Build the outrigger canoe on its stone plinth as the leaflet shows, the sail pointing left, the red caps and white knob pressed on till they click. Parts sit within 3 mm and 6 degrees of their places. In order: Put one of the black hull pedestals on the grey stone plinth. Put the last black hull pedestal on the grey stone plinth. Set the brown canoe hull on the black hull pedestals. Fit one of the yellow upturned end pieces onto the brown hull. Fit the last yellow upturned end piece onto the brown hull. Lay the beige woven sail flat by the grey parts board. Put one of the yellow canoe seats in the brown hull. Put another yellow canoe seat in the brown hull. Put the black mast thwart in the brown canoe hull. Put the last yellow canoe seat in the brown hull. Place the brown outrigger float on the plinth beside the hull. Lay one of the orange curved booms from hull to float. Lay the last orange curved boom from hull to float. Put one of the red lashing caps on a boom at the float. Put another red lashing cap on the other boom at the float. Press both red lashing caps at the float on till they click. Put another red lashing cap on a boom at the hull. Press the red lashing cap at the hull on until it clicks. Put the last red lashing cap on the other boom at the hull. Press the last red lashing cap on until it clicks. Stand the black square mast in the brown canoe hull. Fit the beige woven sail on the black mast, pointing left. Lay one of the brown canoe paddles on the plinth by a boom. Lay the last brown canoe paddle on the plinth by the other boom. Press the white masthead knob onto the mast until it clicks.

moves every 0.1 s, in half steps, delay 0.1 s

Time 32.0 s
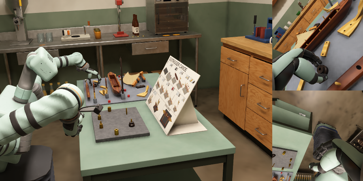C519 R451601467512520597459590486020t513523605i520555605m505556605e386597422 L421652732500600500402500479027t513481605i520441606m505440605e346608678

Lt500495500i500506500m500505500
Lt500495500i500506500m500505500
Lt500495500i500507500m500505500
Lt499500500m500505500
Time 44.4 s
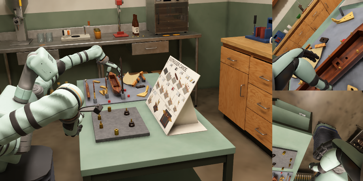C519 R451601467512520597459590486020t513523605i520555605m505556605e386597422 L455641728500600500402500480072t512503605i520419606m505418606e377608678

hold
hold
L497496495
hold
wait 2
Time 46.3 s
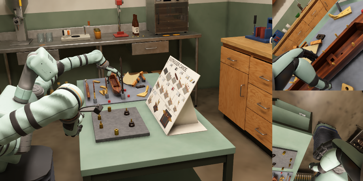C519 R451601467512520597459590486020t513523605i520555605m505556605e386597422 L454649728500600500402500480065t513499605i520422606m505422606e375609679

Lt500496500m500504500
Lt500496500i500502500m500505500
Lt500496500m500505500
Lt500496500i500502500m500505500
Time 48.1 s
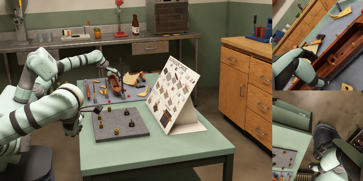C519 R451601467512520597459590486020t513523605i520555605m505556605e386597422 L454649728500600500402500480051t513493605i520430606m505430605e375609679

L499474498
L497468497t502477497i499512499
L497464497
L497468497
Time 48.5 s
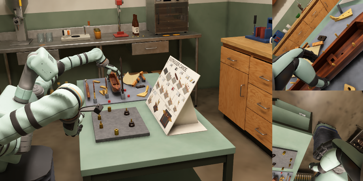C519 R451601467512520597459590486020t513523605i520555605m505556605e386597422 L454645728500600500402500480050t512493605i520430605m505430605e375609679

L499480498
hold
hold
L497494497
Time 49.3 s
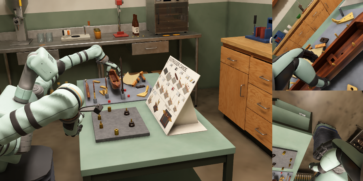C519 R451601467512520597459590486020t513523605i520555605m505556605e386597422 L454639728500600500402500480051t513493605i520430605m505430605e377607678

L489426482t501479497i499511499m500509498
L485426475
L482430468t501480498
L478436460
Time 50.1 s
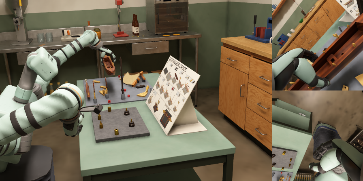C519 R451601467512520597459590486020t513523605i520555605m505556605e386597422 L448613715500600501402500480051t512494605i520430605m505430605e369601677

L478466433
L479470431498500499500
L482474428
L486478427
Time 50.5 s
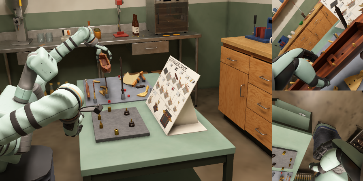C519 R451601467512520597459590486020t513523605i520555605m505556605e386597422 L443606701500600501402500480051t512494605i520430605m505430605e361601678

L489482426
L493484425
L495486426
L495488424
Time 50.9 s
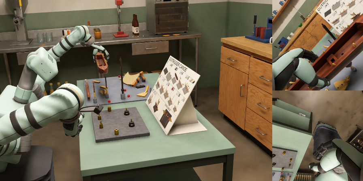C519 R451601467512520597459590486020t513523605i520555605m505556605e386597422 L441603685500600501402501480051t512494605i520430605m505430605e358601678

L497492424
L502492423
L504494424
L506494424
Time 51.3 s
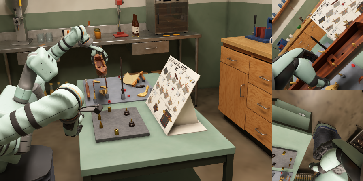C519 R451601467512520597459590486020t513523605i520555605m505556605e386597422 L442602669500600501402501480051t512494605i520430605m505430605e359600677

L507494427e526488495
L509494426e531482493
L511494426
L513496427
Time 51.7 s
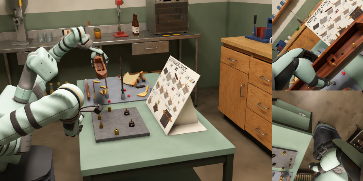C519 R451601467512520597459590486020t513523605i520555605m505556605e386597422 L444602652500600500402500480051t512494605i520430605m505430605e365597676

L517496430
L518496430
L518496430
L520496431
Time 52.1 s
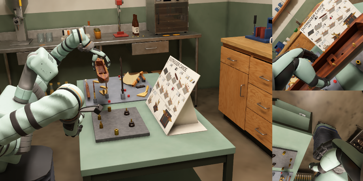C519 R451601467512520597459590486020t513523605i520555605m505556605e386597422 L449602634500600500402500480051t512494605i520430605m505430605e377592673

L524498432
L526500433
L528500433
L531502436
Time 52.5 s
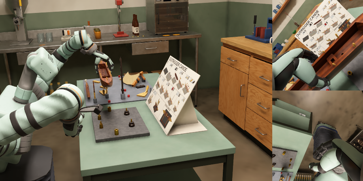C519 R451601467512520597459590486020t513523605i520555605m505556605e386597422 L454602621500600500402500480051t512494605i520430605m505430605e386589668

L533504439
L535508439
L536510442
L539512445
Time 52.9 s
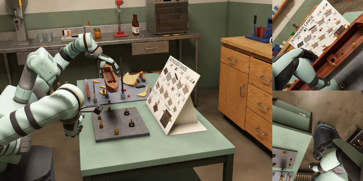C519 R451601467512520597459590486020t513523605i520555605m505556605e386597422 L463605605500600500402500480051t512494605i520430605m505430605e401585658

L541516447
L541522452
L542528456
L543534461499498498500
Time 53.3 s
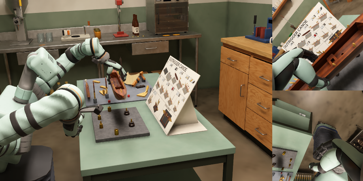C519 R451601467512520597459590486020t513523605i520555605m505556605e386597422 L472609595500600500402500480051t512494605i520430605m505430605e409585651

L539542466
L533550472
L529556479
L518560489
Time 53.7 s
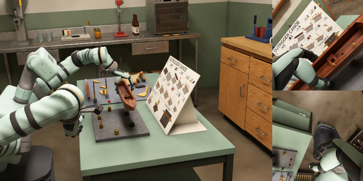C519 R451601467512520597459590486020t513523605i520555605m505556605e386597422 L482621586500600500402500479051t512494605i520430605m505430605e419591643

L510562495
L502550499i500510499m499509498
L499532502
L497514503
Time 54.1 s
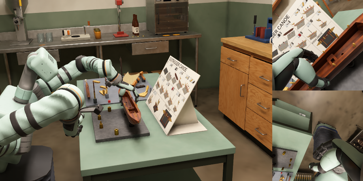C519 R451601467512520597459590486020t513523605i520555605m505556605e386597422 L485633584500600500402500479051t512494605i520430605m505430605e421596643

hold
hold
hold
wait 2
L497494503
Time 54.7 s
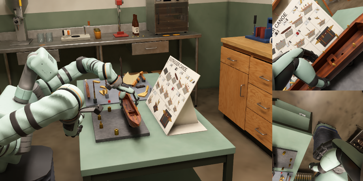C519 R451601467512520597459590486020t513523605i520555605m505556605e386597422 L485636585500600500402500479051t512494605i521430605m505430605e421597644

hold
L495494503
hold
hold
L497496503
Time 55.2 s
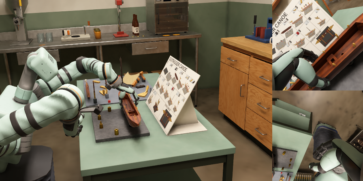C519 R451601467512520597459590486020t513523605i520555605m505556605e386597422 L484636585500600500402500479051t512494605i521430605m505430605e421597644

L495500503501500502500
L495502503
L497502503
L498504501
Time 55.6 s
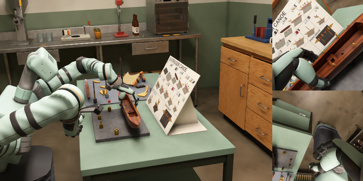C519 R451601467512520597459590486020t513523605i520555605m505556605e386597422 L484637585499600501402499479051t512494605i521430605m505430605e421597644

L498506501
L498506501
L496506501
L496506501
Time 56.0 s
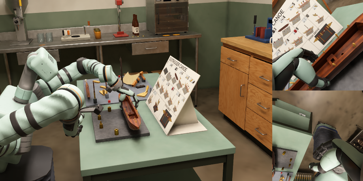C519 R451601467512520597459590486020t513523605i520555605m505556605e386597422 L484640585499600501402499479051t512494605i521430605m505430605e422599645

L498506501
L498502501
hold
hold
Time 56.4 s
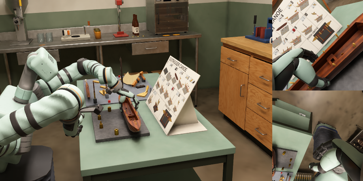C519 R451601467512520597459590486020t513523605i520555605m505556605e386597422 L484641585499600501402500479051t512494605i521430605m505430605e422600645

L498498501t500490500i500505500m500505500
Lt499500500i500501500m500501500
Lt500501500i500499500m500499500
Lt500501500i500498500m500498500
Lt500501500i500498500m500498500
Lt500502500i500497500m500497500
L498496501t500505500i500493500m500494500
Lm500494500
Lt500502500i499496500
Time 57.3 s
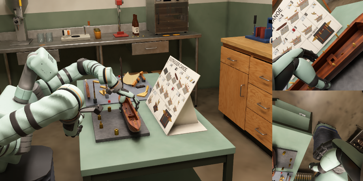C519 R451601467512520597459590486020t513523605i520555605m505556605e386597422 L484641585499600501402499479063t512499605i521424606m505424605e422600645

hold
L498488501m501499500
L498474501
L495452503t501499500m500501500
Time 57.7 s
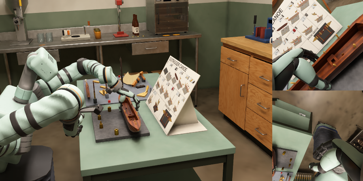C519 R451601467512520597459590486020t513523605i520555605m505556605e386597422 L484640585499600501402499479066t512500605i520421606m505421605e422599645

L492428506t501492501i500503500m500505500
L483414514t500498500i500501500m500502500
L470410524t500491500i500505500m500505500
L457416539500502500500t500503499i500499500m500498500
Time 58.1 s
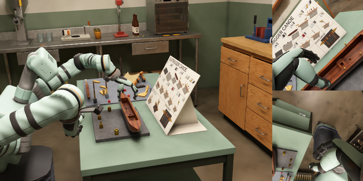C519 R451601467512520597459590486020t513523605i520555605m505556605e386597422 L481622588499600500402500479058t513495605i520424606m505425605e417590645

L449428554i500499500
L443444565
L441458574
L441468581500502500500
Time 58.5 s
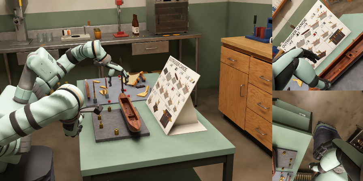C519 R451601467512520597459590486020t513523605i520555605m505556605e386597422 L471610599500600500402500480063t513498604i520423606m505423605e408586653

L443478585
L446486590
L450490592
L454494593
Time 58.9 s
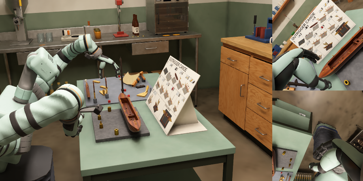C519 R451601467512520597459590486020t513523605i520555605m505556605e386597422 L459606618501600500402501481063t513499604i520423606m505422605e392589666

L455496595
L457498596501502502500
L461498597
L465498598
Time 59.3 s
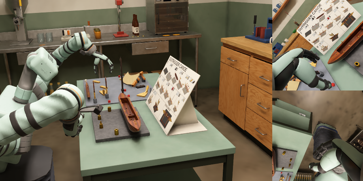C519 R451601467512520597459590486020t513523605i520555605m505556605e386597422 L449606639500600500402500482063t513499604i520423606m505422605e375595674

L467498597500500500500
L471502598
L473506598
L477512598502500501500
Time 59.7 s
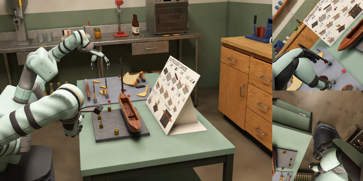C519 R451601467512520597459590486020t513523605i520555605m505556605e386597422 L443607660500600500402500482063t513499604i520423606m505422605e360600677

L482518597502502501500
L486526596
L492538591
L495552582
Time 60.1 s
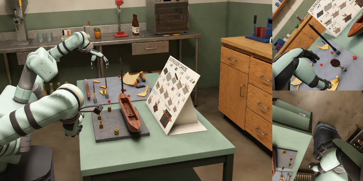C519 R451601467512520597459590486020t513523605i520555605m505556605e386597422 L439612682500600500401500484063t513499604i520423606m505422605e352602677

L498566570
L502576557
L503586540501502498500
L501586525e493512502
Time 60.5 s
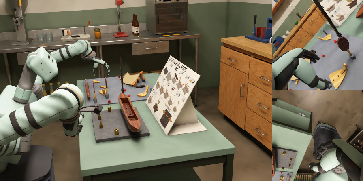C519 R451601467512520597459590486020t513523605i520555605m505556605e386597422 L439628696500600500401500484064t513499604i520423606m505422605e348604677

L500578513
L501560502
L499542498
L497524497
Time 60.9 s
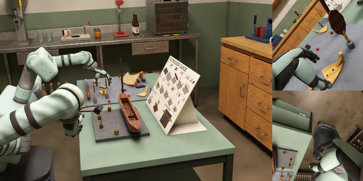C519 R451601467512520597459590486020t513523605i520555605m505556605e386597422 L440645699500600500401500484064t513499604i520423606m505422605e346605677

hold
hold
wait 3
L501496498
hold
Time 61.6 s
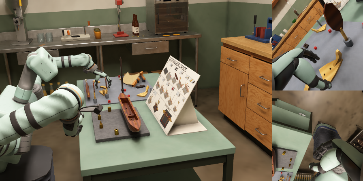C519 R451601467512520597459590486020t513523605i520555605m505556605e386597422 L439647699500600500401500484064t513499604i520423606m505422605e345605677

hold
hold
L496510499
L496524501
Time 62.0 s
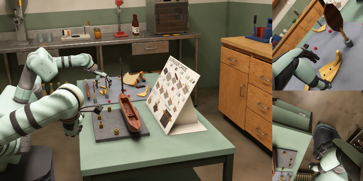C519 R451601467512520597459590486020t513523605i520555605m505556605e386597422 L440648699500600500401500484064t513499604i520423606m505422605e345605677

L496526501
L496522501499502502500
L498518499
L498512499500500500500
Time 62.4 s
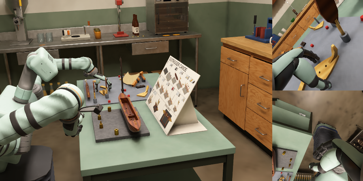C519 R451601467512520597459590486020t513523605i520555605m505556605e386597422 L439653699499600500401499485064t513499604i520423606m505422605e345606677

hold
hold
L498498499t500496500i500502500m500503500
Lt500493500i500504500m500505500
Lm500505500
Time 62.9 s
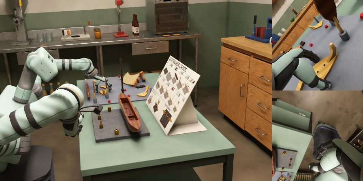C519 R451601467512520597459590486020t513523605i520555605m505556605e386597422 L439654699500600500401500485061t513497604i520424606m505423605e346606677

Lt500494500i500504500m500505500
Lt500495500i500504500m500505500
Lt500495500i500504500m500505500
Lt500495500i500504500m500505500
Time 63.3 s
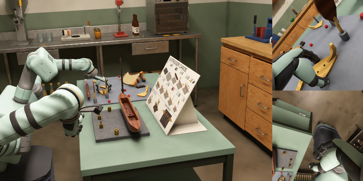C519 R451601467512520597459590486020t513523605i520555605m505556605e386597422 L439654699500600500401500485050t513491604i520428606m505428605e346606677

Lt500501500i500504500m500505500
Li500504500m500499500
Li500505500m500499500
Li500505500
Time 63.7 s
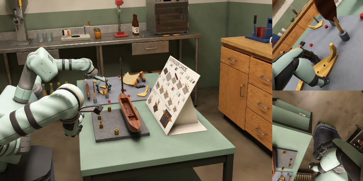C519 R451601467512520597459590486020t513523605i520555605m505556605e386597422 L439654699500600500401500485046t513490604i520432606m505430605e346606677

Li500505500
Lt500495500i500501500m500502500
Lt500491500i500502500m500504500
Lt501487499i500504499m500506499
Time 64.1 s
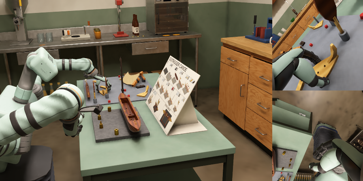C519 R451601467512520597459590486020t513523605i520555605m505556605e386597422 L439654699500600500401500485046t513491604i520435606m505429605e346606677

L498492499t501489499i499505499
L498486499t501489499i499507499m500506499
L498478499
L499474498
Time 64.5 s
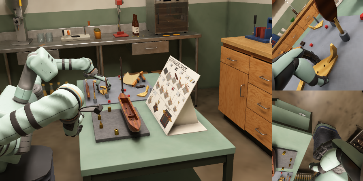C519 R451601467512520597459590486020t513523605i520555605m505556605e386597422 L439653699499600500401499485043t513488605i520434605m505431605e345606677

L498476499
L500478500
L500486500
hold
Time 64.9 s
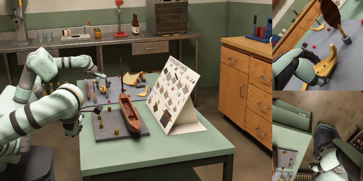C519 R451601467512520597459590486020t513523605i520555605m505556605e386597422 L439649699500600500401500485043t513489605i520435605m505431605e346605677

L498496499
hold
L496492499
L497474497t501490499m500504500
L496450493i500505500
